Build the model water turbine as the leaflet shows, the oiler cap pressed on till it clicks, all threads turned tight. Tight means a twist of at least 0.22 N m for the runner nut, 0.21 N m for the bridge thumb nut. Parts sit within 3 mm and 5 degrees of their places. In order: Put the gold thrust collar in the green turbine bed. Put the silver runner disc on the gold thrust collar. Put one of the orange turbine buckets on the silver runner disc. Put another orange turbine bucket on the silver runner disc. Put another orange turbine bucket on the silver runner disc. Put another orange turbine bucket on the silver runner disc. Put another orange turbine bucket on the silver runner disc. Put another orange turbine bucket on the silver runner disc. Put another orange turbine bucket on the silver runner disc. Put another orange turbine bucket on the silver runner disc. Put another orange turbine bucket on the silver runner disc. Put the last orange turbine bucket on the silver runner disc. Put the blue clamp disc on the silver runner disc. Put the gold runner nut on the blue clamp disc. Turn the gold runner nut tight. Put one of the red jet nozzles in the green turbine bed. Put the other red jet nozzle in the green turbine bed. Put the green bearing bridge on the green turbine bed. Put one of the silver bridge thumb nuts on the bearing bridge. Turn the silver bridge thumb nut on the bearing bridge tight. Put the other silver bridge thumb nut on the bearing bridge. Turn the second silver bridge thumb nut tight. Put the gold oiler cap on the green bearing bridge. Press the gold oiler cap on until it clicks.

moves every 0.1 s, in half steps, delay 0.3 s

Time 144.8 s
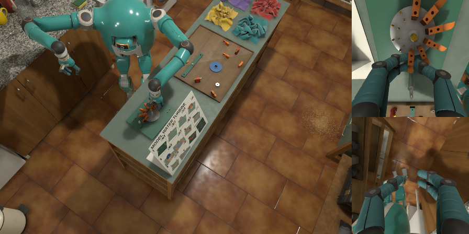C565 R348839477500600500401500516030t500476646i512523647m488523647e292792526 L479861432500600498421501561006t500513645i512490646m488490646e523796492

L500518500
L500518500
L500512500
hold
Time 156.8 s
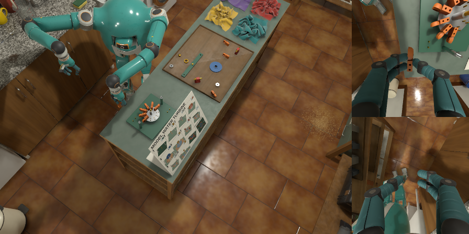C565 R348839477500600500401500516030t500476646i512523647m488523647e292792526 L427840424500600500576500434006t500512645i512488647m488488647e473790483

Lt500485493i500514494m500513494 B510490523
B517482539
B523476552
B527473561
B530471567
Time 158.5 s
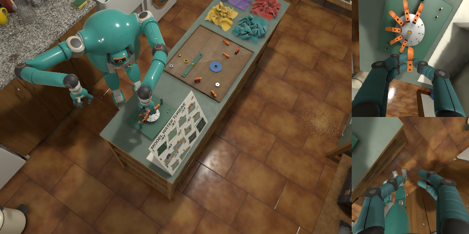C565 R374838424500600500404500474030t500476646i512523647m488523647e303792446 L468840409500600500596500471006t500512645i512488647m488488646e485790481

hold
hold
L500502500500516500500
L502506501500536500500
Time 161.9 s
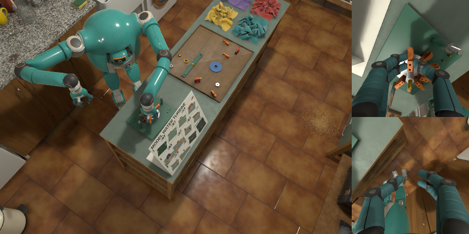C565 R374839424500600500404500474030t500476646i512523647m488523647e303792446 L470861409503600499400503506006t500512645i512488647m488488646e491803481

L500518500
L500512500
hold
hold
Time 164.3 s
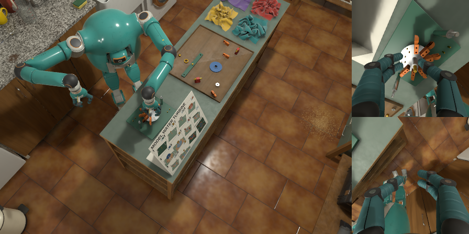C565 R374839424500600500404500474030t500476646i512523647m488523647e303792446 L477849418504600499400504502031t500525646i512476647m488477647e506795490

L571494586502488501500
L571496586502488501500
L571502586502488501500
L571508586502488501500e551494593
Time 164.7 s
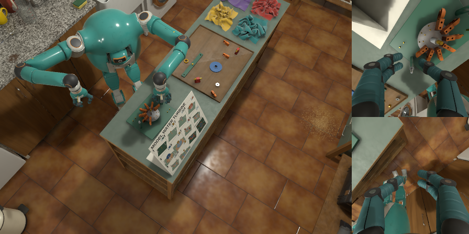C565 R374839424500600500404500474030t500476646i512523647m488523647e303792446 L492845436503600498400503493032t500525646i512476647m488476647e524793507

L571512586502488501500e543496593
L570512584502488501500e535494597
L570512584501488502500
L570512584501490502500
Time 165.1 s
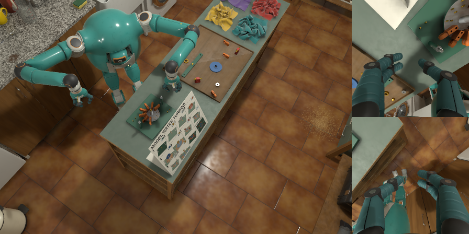C565 R374839424500600500404500474030t500476646i512523647m488523647e303792446 L508845456503600499401503484032t500525646i512476647m488476647e536792528

L572512584502490501500
L572512584502488501500
L570512584500488500500
L570510586500488500500
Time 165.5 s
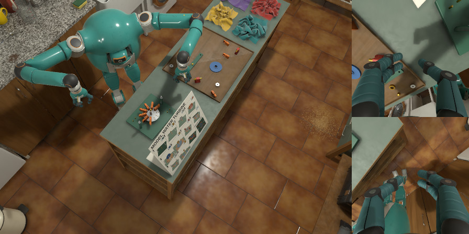C565 R374839424500600500404500474030t500476646i512523647m488523647e303792446 L524848475502600500403502476032t500525646i512476647m488476647e541791550

L570510584500488500500
L572512584502488501500
L572512584502488501500
L570512584500488500500
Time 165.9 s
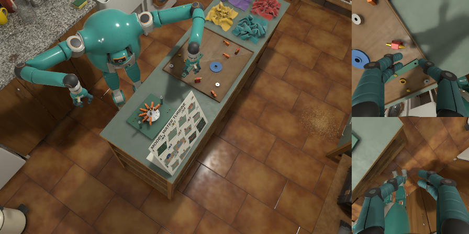C565 R374839424500600500404500474030t500476646i512523647m488523647e303792446 L539850494502600500406502467032t500525646i512476647m488476647e539789571

L570512586500488500500
L571510586500488500500
L570512584500488500500e478492542
L570512584500488500500
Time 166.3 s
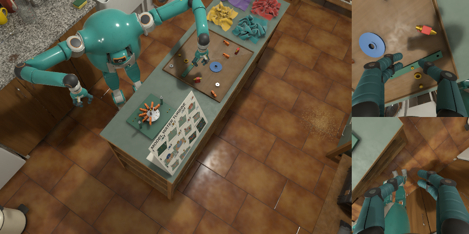C565 R374839424500600500404500474030t500476646i512523647m488523647e303792446 L555853513502600500409502458032t500525646i512476647m488476647e533785585

L572512584500490500500
L572512584500490500500
L570512584500488500500
L572510584500488500500
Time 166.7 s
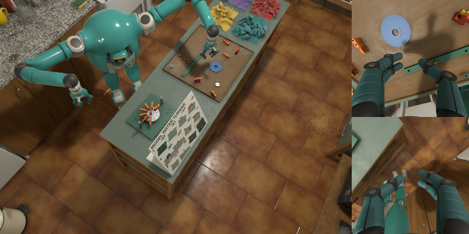C565 R374839424500600500404500474030t500476646i512523647m488523647e303792446 L570856532501600500413501450032t500525646i512476647m488476647e529783593

L572510584500488500500
L571512582500488500500
L569512581500488500500
L565512578501490498500
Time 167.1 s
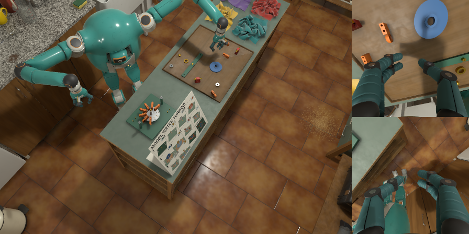C565 R374839424500600500404500474030t500476646i512523647m488523647e303792446 L586858551501600500418501443032t500525646i512476647m488476647e528782594

L557514570502490499500
L547514555502492499500
L530518535500496500500
L516518519500498500500
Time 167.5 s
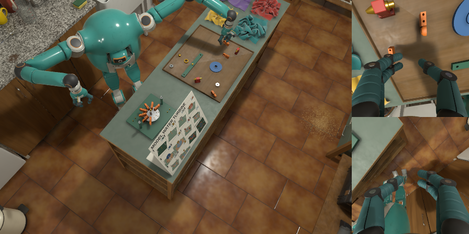C565 R374839424500600500404500474030t500476646i512523647m488523647e303792446 L601861569501600500423501436032t500525646i512476647m488476647e532786590

L506512508
hold
hold
hold
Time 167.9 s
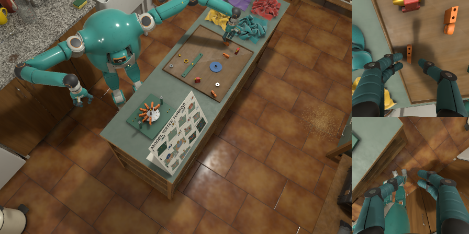C565 R374839424500600500404500474030t500476646i512523647m488523647e303792446 L606864576500600501425500434032t500525646i512476647m488476647e534789586

hold
L502514499t500494500i500506500m500506500
L502528499501500498500
L501534498t500494500i500506500m500506500
L500534500t500494499i500506499m500506499
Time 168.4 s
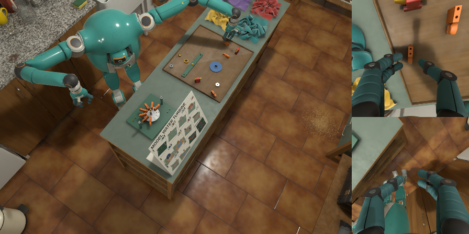C565 R374839424500600500404500474030t500476646i512523647m488523647e303792446 L607865575500600501425501434032t500525646i512476647m488477647e535789586

L500526500t500494500i500506500m500506500
L500516500t500494500i500506500m500506500
L500510500t500495500i500505500m500505500
Lt500494500i500506500m500506500
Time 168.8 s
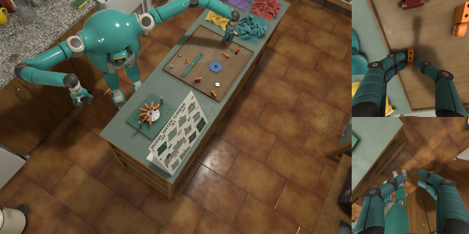C565 R374839424500600500404500474030t500476646i512523647m488523647e303792446 L607872575501600501425502434016t500517646i512483647m488484647e536791584

L500502500t500496498i500503498m500503498
Lt500490495i500507496m500507496
Lt500485492i500512494m500511494
Lt500484492m500512495
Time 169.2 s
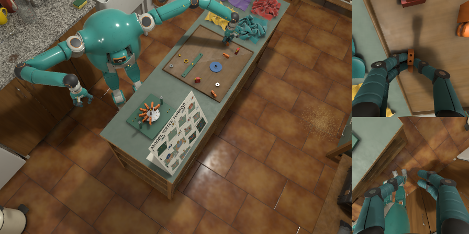C565 R374839424500600500404500474030t500476646i512523647m488523647e303792446 L607873575501600501425502434008t500513647i512488647m488488647e536791584

L500496500i500512495
L497478497
L491458489498504499500
L470454465500514500500m500512495
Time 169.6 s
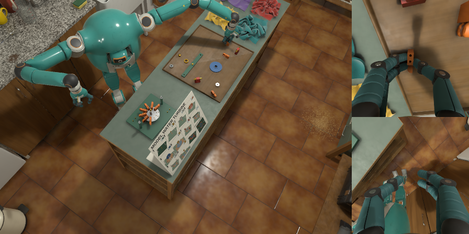C565 R374839424500600500404500474030t500476646i512523647m488523647e303792446 L607873575501600501425502434006t500512645i512488646m488489646e536791584

L450458440500524500500e474474541
L436470424500530500500
L431482419500532500500
L431490419499532502500
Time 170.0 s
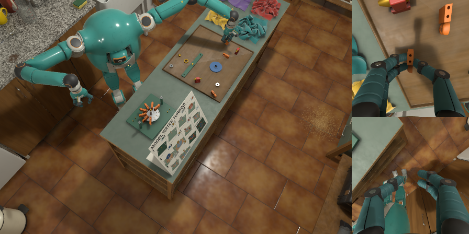C565 R374839424500600500404500474030t500476646i512523647m488523647e303792446 L601864568502600501419502442006t500512645i512488646m488489646e532786590

L430488416499534502500
L429486418500534500500
L430486416499532502500
L430488416499532502500
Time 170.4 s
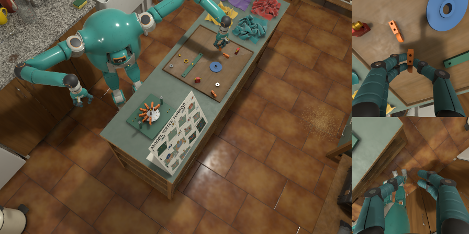C565 R374839424500600500404500474030t500476646i512523647m488523647e303792446 L586861549502600500407502464006t500512645i512488646m488489646e528783594

L430488416499534502500
L430488416499534502500
L430488416500534500500
L430488416500532500500
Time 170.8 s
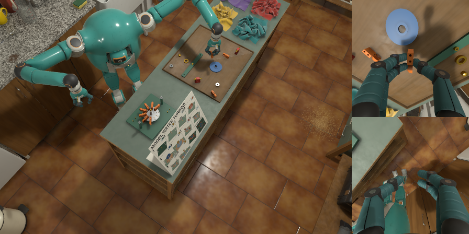C565 R374839424500600500404500474030t500476646i512523647m488523647e303792446 L570858531502600500401502489006t500512645i512488646m488489646e530783592

L430488416499532502500
L430488416499534502500
L432486417500534500500
L432486417500532500500
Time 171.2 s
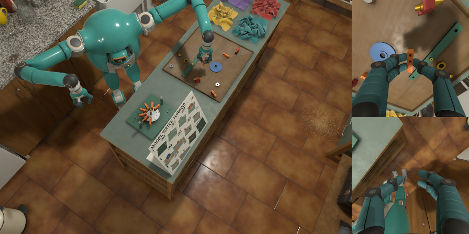C565 R374839424500600500404500474030t500476646i512523647m488523647e303792446 L555855512501600500401501514006t500512645i512488646m488489646e535786583

L430488416499532502500e518512422
L430488416499532502500
L430486416498534499500
L432488417498534499500
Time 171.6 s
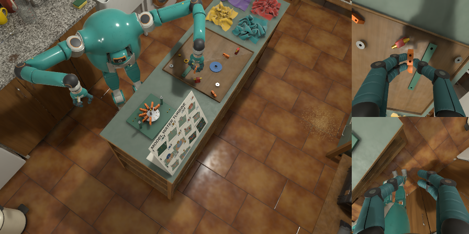C565 R374839424500600500404500474030t500476646i512523647m488523647e303792446 L539853493501600500408501538006t500512645i512488646m488489646e540789568

L432488417500532500500
L430488416500532500500
L430486416500534500500e482504401
L430488416500534500500e474500401
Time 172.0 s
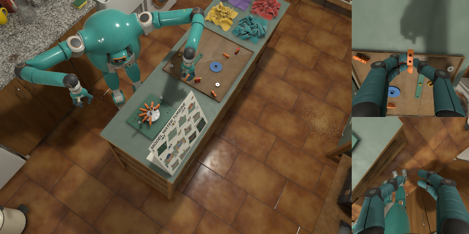C565 R374839424500600500404500474030t500476646i512523647m488523647e303792446 L524850475501600499420501560006t500512645i512488646m488489646e541792548

L430488416498532499500e467500404
L430490416500534500500e460502406
L430486416500534500500
L430496416498532499500
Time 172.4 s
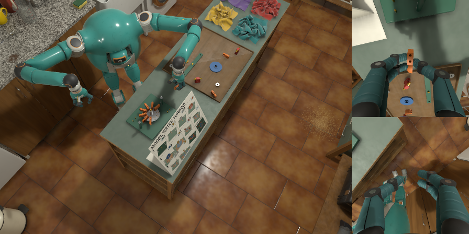C565 R374839424500600500404500474030t500476646i512523647m488523647e303792446 L508847456501600499438501578006t500512645i512488646m488489646e535793526

L432506417498532501500
L437524422499530502500
L442540432498528499500
L460554451498520499500
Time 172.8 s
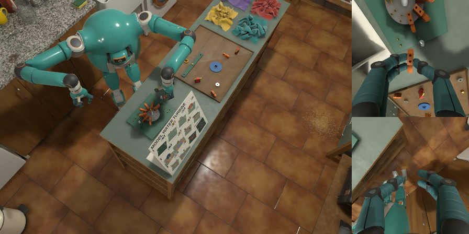C565 R374839424500600500404500474030t500476646i512523647m488523647e303792446 L493846437500600499460501592006t500512645i512488646m488489646e523794506

L475556470498512499500
L489546487
L497532495
L500516500
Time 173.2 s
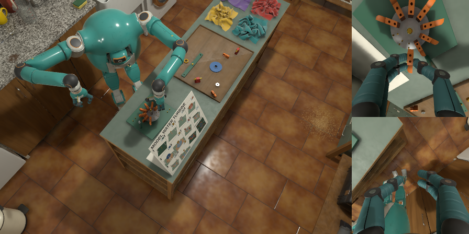C565 R374839424500600500404500474030t500476646i512523647m488523647e303792446 L484857426500600499475501597006t500512645i512488646m488489646e514800495

L500506500
hold
hold
hold
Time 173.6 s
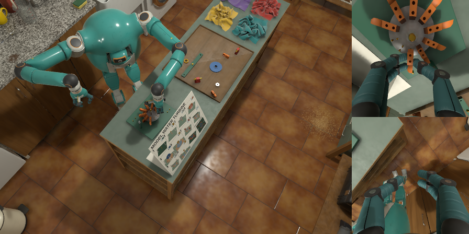C565 R374839424500600500404500474030t500476646i512523647m488523647e303792446 L483861425500600499475501597006t500512645i512488646m488489646e514802494

L499506502498502499500
L499510502496504499500
L502514501
L500514500
L500518500498500501500
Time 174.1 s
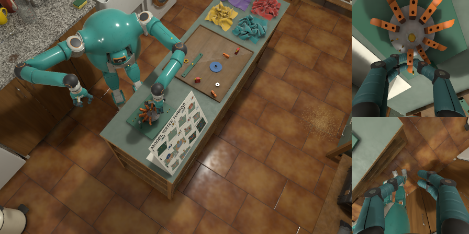C565 R374839424500600500404500474030t500476646i512523647m488523647e303792446 L483863425500600497477503597006t500512645i512488646m488489646e514803495

L500518500
L500510500500500500500
L500504500
L500502500
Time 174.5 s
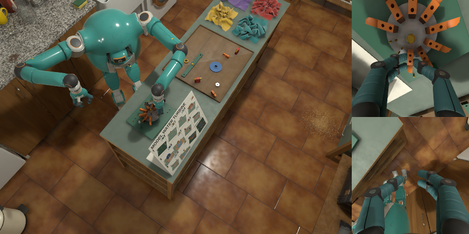C565 R374839424500600500404500474030t500476646i512523647m488523647e303792446 L483866425500600496477504597006t500512645i512488646m488489646e515805495

hold
hold
Lt500493497i500507498m500506498
L500500500t500499500i500501500m500501500
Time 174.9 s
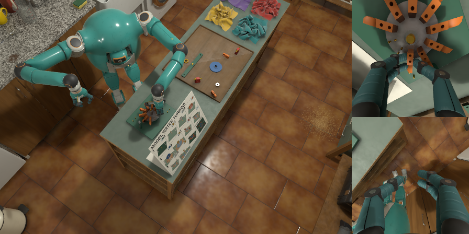C565 R374839424500600500404500474030t500476646i512523647m488523647e303792446 L483866425500600496477504597007t500512645i512488646m488488646e515805495

L500498500t500501500i500498500m500498500
L500496500t500502500i500497500m500497500
L500488500
L500478500t500502500
L500476500m500499500
L500480500t500502500
L500488500m500499500
